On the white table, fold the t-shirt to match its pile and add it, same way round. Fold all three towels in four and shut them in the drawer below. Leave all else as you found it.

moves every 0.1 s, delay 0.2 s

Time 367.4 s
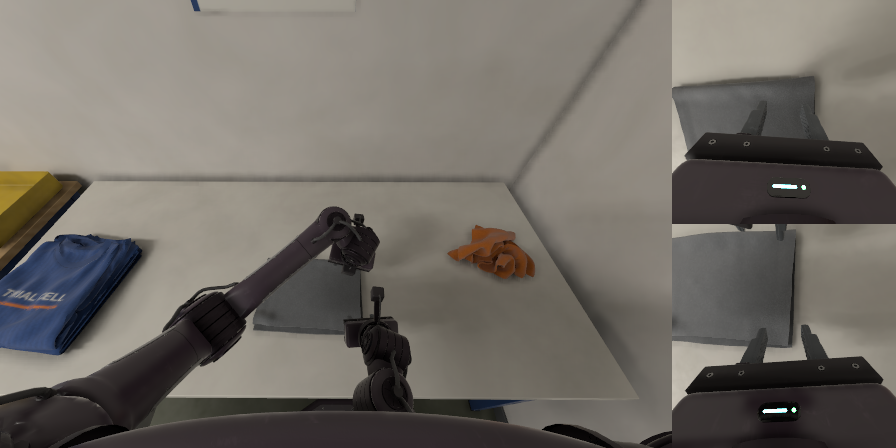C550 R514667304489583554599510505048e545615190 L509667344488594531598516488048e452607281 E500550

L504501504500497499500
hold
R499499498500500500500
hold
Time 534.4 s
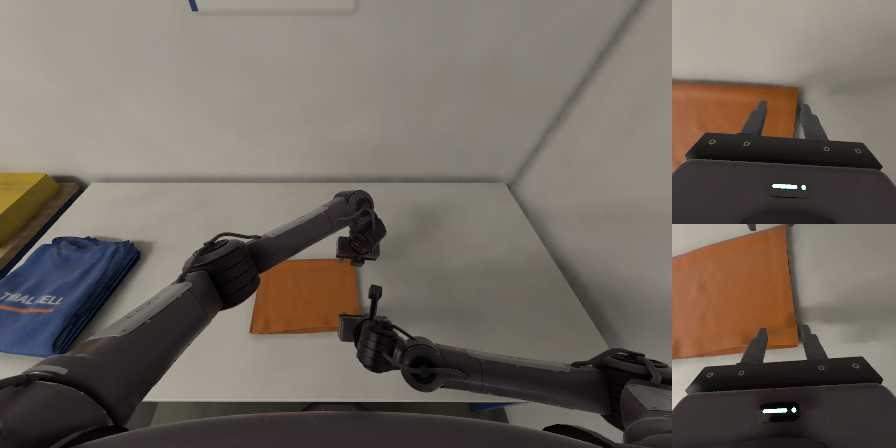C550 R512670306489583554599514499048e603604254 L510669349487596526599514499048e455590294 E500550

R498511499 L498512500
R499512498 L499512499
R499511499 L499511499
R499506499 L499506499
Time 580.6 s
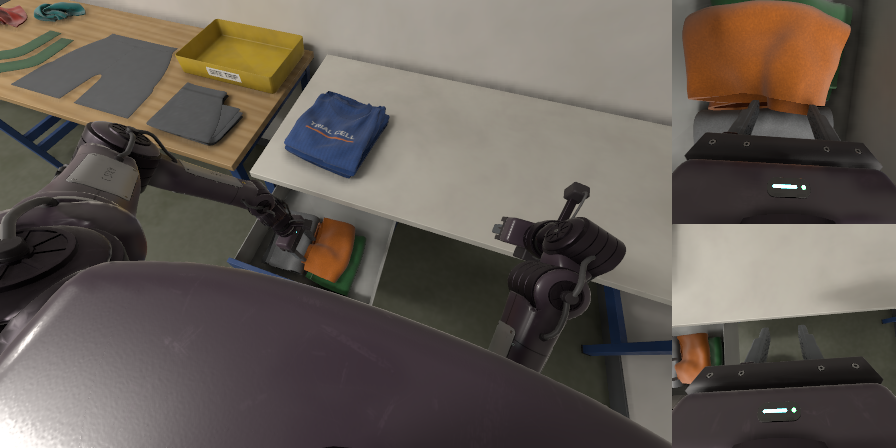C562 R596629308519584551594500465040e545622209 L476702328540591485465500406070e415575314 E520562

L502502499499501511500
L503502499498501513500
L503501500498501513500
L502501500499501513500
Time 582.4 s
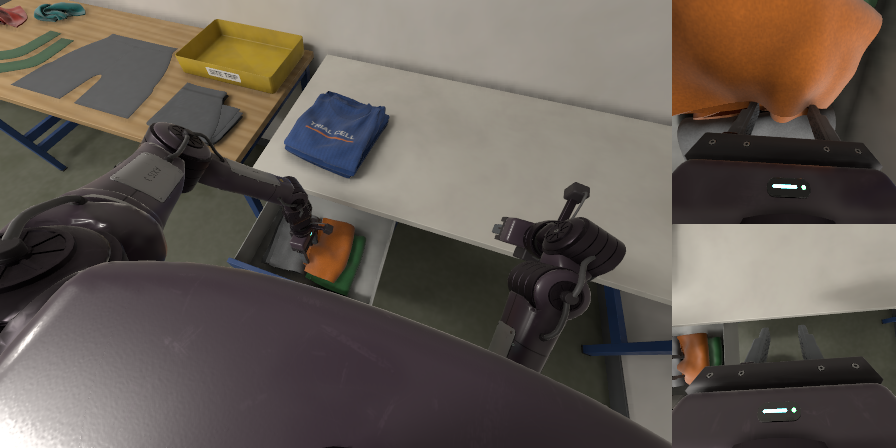C562 R596629308519584551594500465040e545622209 L478710328512597481465486407070e432580318 E520562

L501500501501499500510
L501500502
L501500502501500500515
L501500502
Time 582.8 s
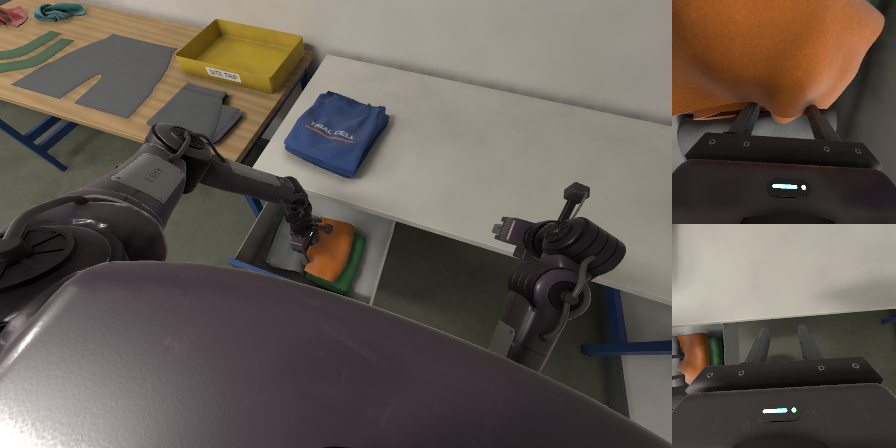C562 R596629308519584551594500465040e545622209 L478710329512598482466487407077e432581318 E520562

L501500502501500500505
L501500502
L502500501501500500505
L502500502
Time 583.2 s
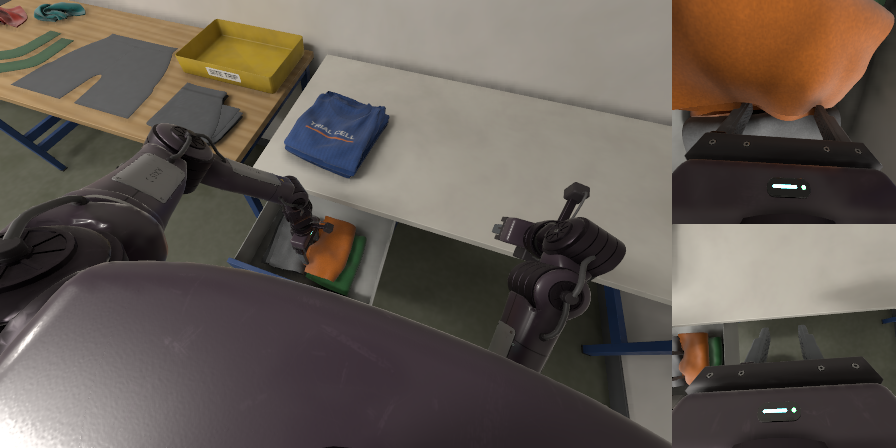C562 R596629308519584551594500465040e545622209 L478710330512598482465488407090e433581318 E520562

L501500502501500499505
L501499502
L501499502501500500506
L501500502
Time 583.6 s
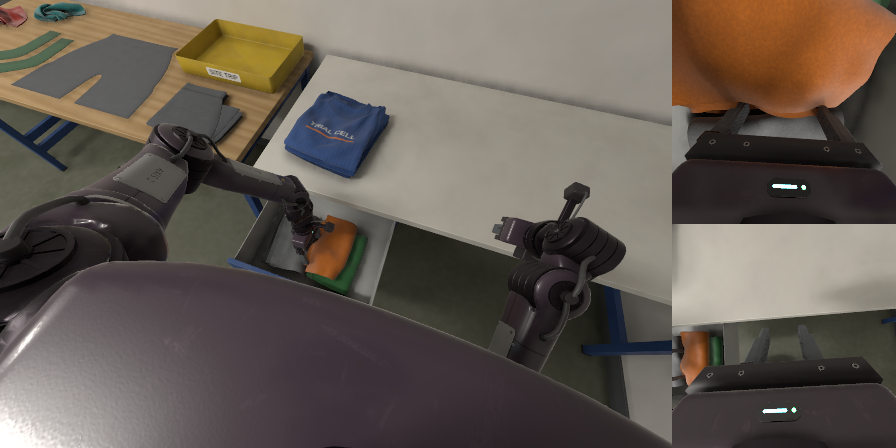C562 R596629308519584551594500465040e545622209 L479710331513598483465489407099e433581318 E520562

L501500502501500500505
L501500502
L501499502
hold
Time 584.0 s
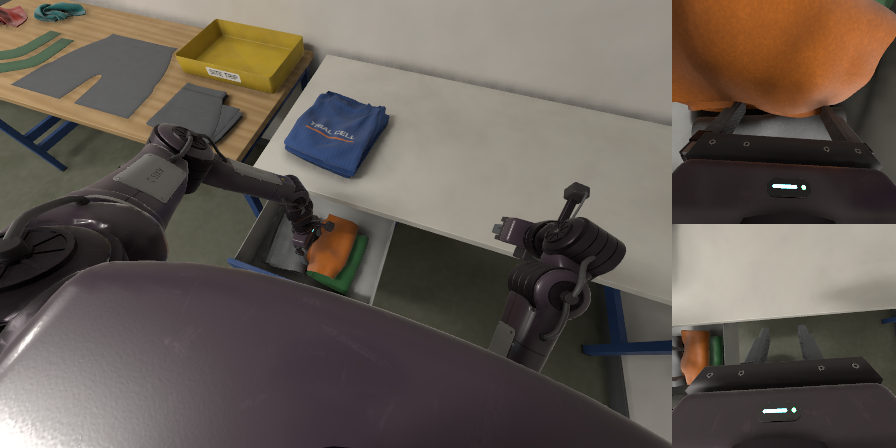C562 R596629308519584551594500465040e545622209 L479710332513598484465490407110e433581318 E520562

hold
hold
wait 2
L500493499501500499500e498494503
L500487499502500499500
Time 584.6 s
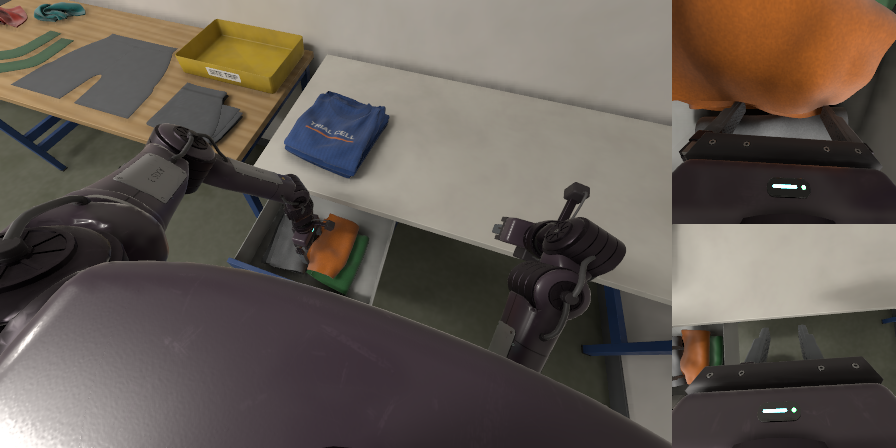C562 R596629308519584551594500465040e545622209 L480710333513598485465490407110e434581318 E520562

L500484500
L499484499502500499500
L499485499501500495500
L497487499500499491500
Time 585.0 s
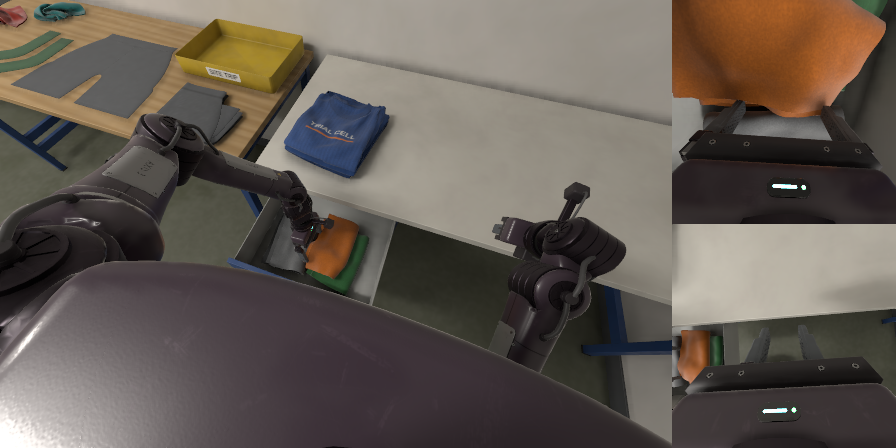C562 R596629308519584551594500465040e545622209 L479703333515598488465494407110e429576320 E520562

L495488500499499489500
L495488499499500489500
L496487499499500489500
L497488500499500489500
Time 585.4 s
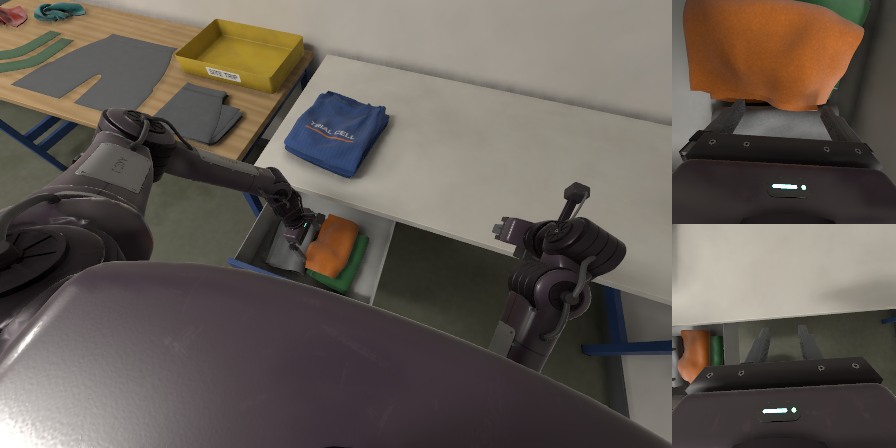C562 R596629308519584551594500465040e545622209 L478699333529595487465497406110e419572317 E520562

L498493499
L499497499500500498500
hold
hold
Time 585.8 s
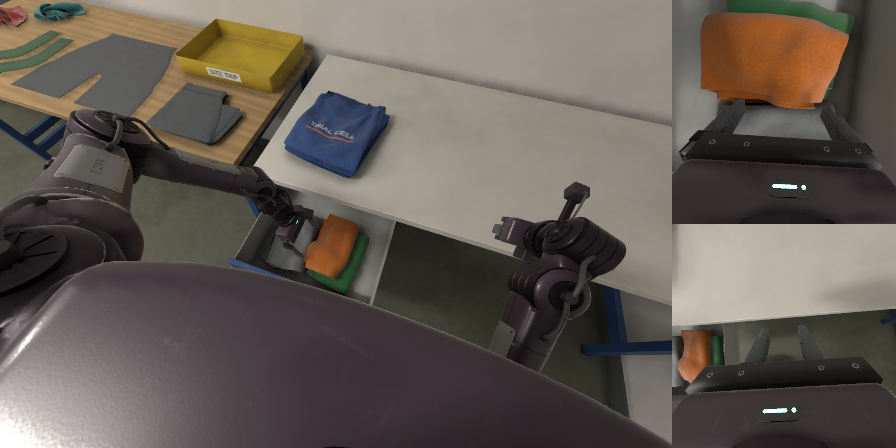C562 R596629308519584551594500465040e545622209 L477695333538591486465500406110e413571315 E520562

L502490492506499501465
L504480485511499502500
L505475483513499503500
L505476483513499503500e484487493
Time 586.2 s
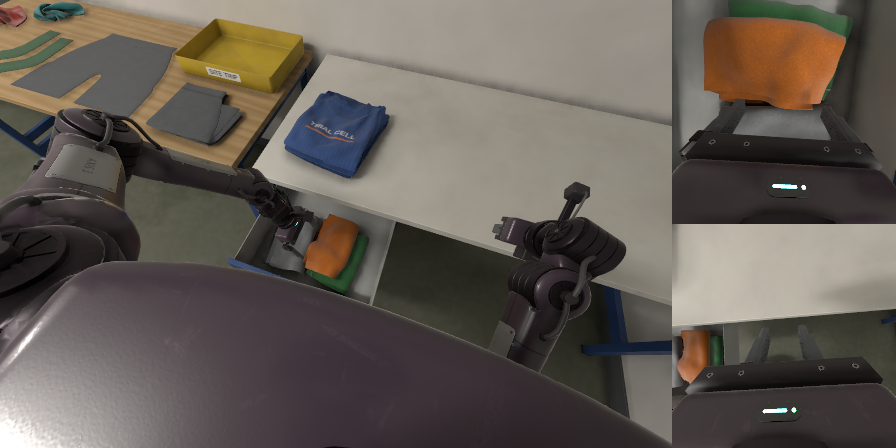C562 R596629308519584551594500465040e545622209 L478690329537593496466510407110e408568313 E520562

L505476484513499502500e485489492
L505478483513499502460
L504484480515498501466e485503486
L504490476517497500500e488510486
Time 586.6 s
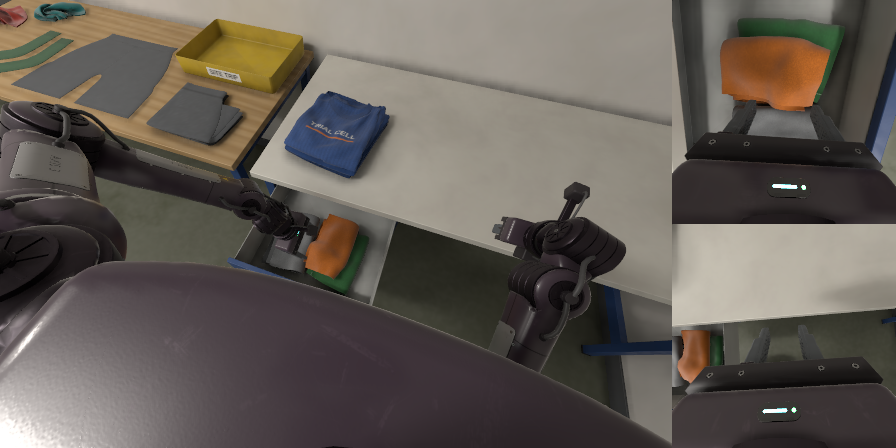C562 R596629308519584551594500465040e545622209 L480680322534593516467528410057e401564309 E520562

L503491475518496499500e491514486
L503491475518496499500e495521486
L501493477517496500500e499526488
L501494480515497500500e507531491
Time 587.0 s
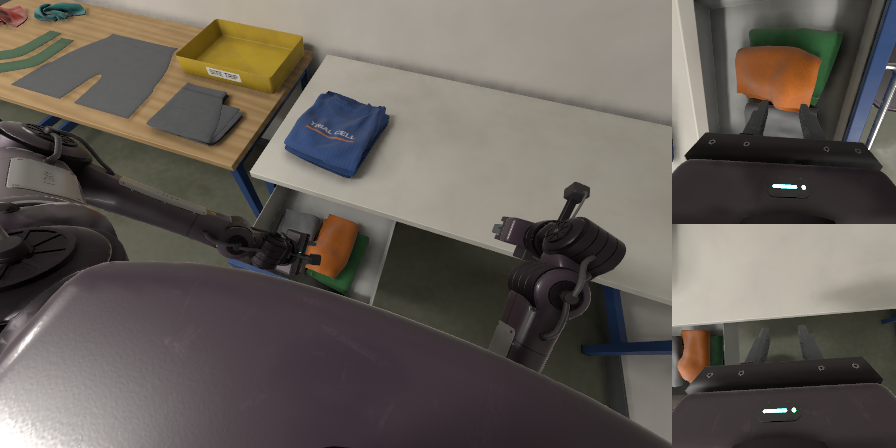C562 R596629308519584551594500465040e545622209 L481677313533586539471548417045e396570303 E520562

L502493481514497499500e513535492
L502493481514497499500e518542488
L501494481515497500500e521547482
L501494483514497500500e517543476
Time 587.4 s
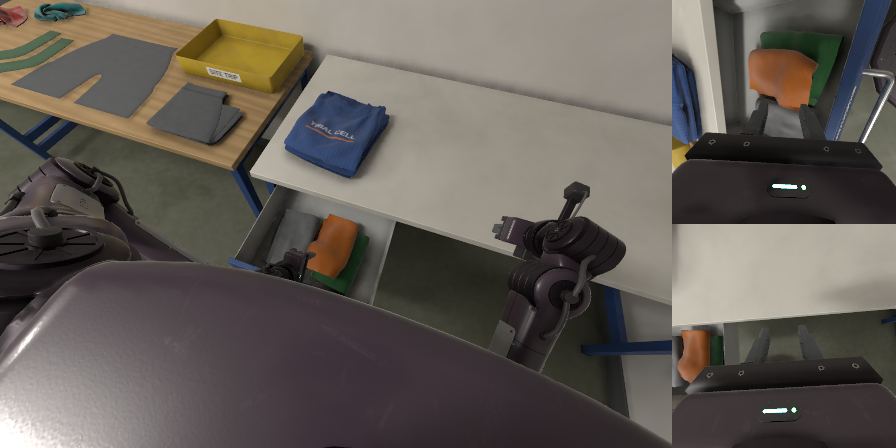C562 R596629308519584551594500465040e545622209 L481673303531575559476566429045e401584298 E520562

L502494485511498499500e508533470
L503495487510498499500e495526457
L502495488510498500500e489521447
L499495489508498500500e490514452
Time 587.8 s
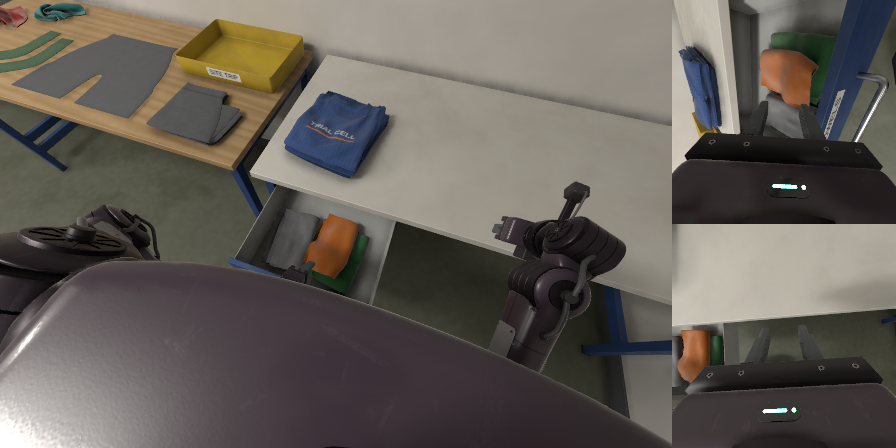C562 R596629308519584551594500465040e545622209 L482671297529564571479576439045e403599284 E520562

L499497494505499500500e495507473
Le499502491
hold
hold
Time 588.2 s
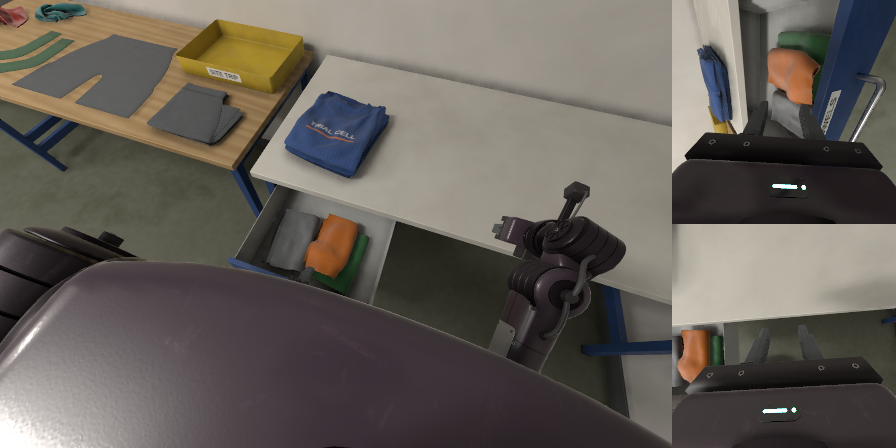C562 R596629308519584551594500465040e545622210 L481670296528560575479580443045e400603272 E520562

hold
L498500497501500500491
L492503487503500499500e496501488
L485507476504500499500e492500474
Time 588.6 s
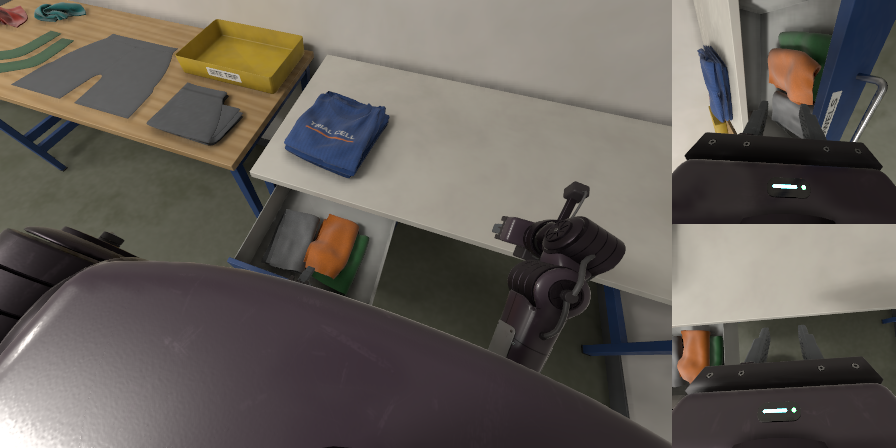C562 R596629308519584551594500465040e545622210 L481670295528560575479580444045e400603271 E520562

L481509471505500499500e490498467
L480509471505500498500e492497466
L481509471505500498500e493496467
L482510473505500498500e496497467
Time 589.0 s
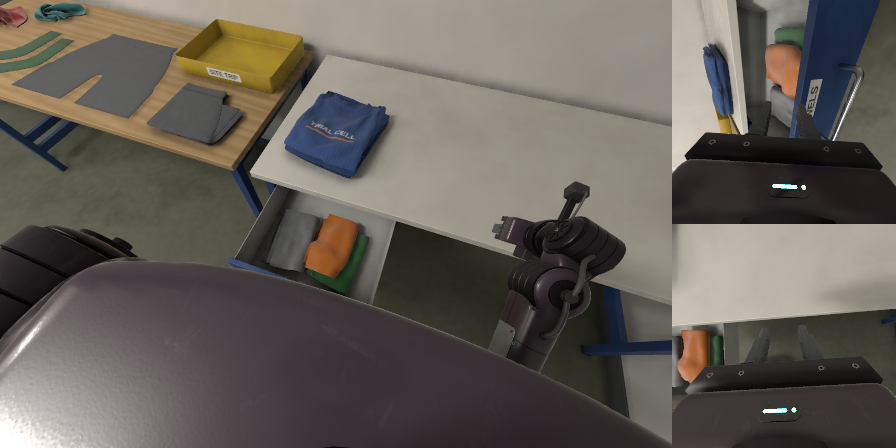C562 R596629308519584551594500465040e545622210 L473674285529554579481584449036e397602258 E520562

L487519482505500498500e502501470
L492528491504500499500e509505472
L495532494503500499500e514507473
L495533494503500499500e517508472
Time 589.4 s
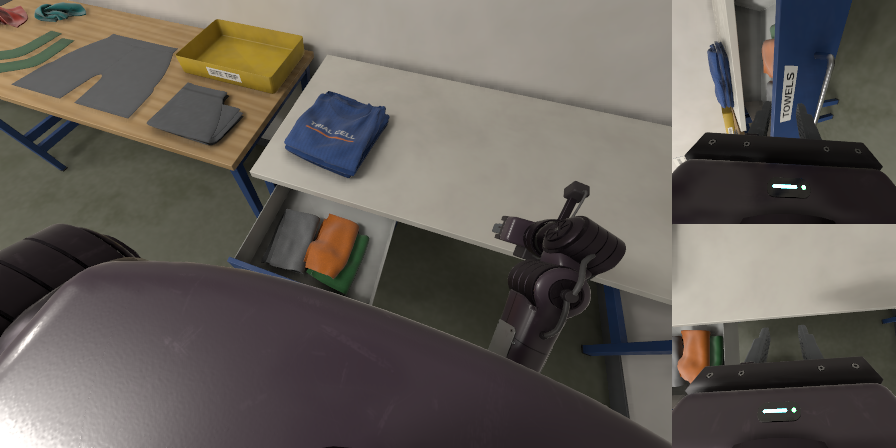C562 R596629308519584551594500465040e545622210 L467684277531547583484588456036e397603245 E520562

L494533494503500499500e521509472
L495531496503500499500e523509475
L500522504e518508485
L504514514e510507498
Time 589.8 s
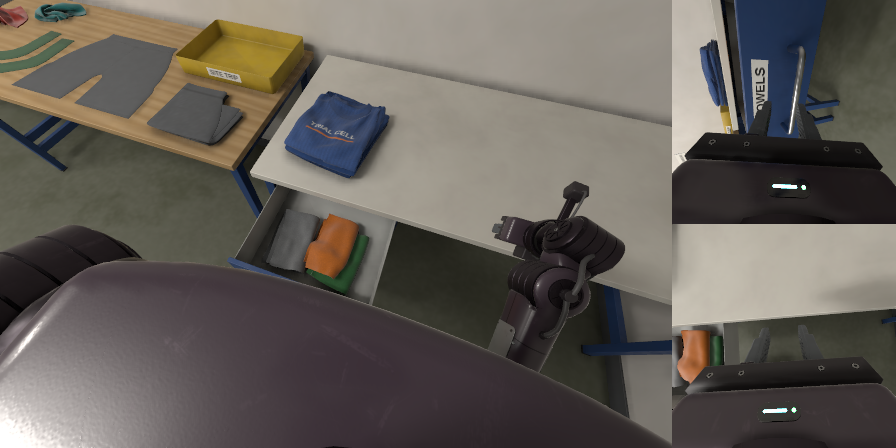C562 R596629308519584551594500465040e545622210 L465699275532542585485591461036e406607233 E520562

L506511519
L507510519
L507510518
L507509517
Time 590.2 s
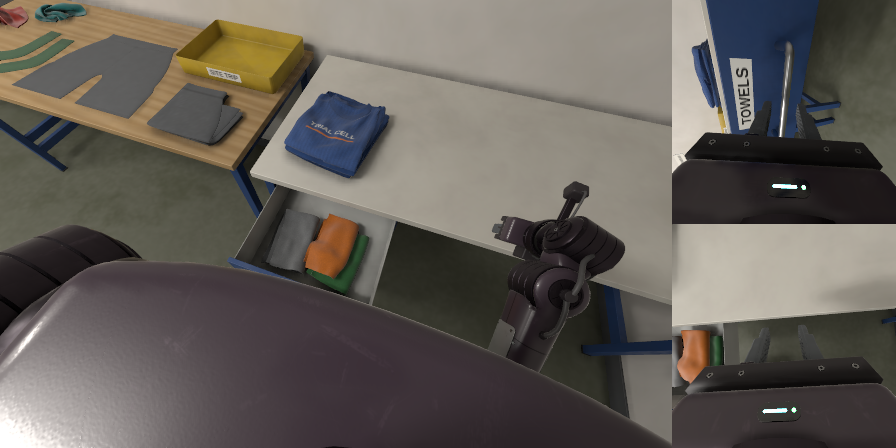C562 R596629308519584551594500465040e545622210 L468703283532542585485591461036e411610233 E520562

L503505510
hold
hold
hold
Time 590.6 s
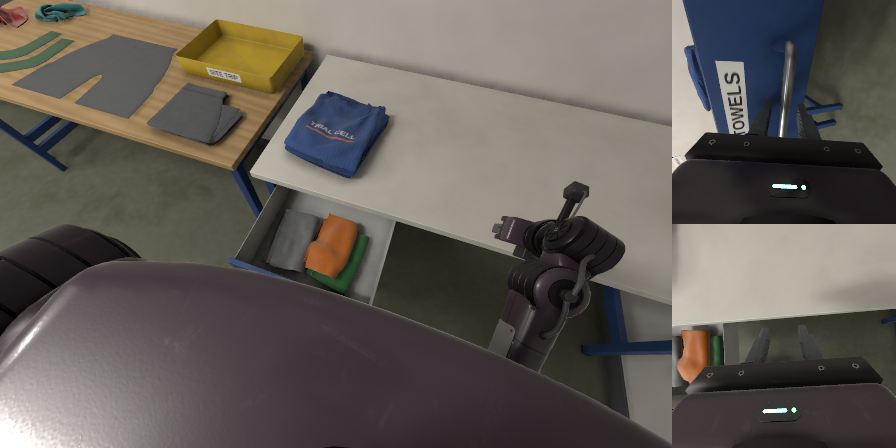C562 R596629308519584551594500465040e545622210 L469705287532542585485591460036e413611235 E520562

L500500499500500500493
hold
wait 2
L500499499501500500493
hold
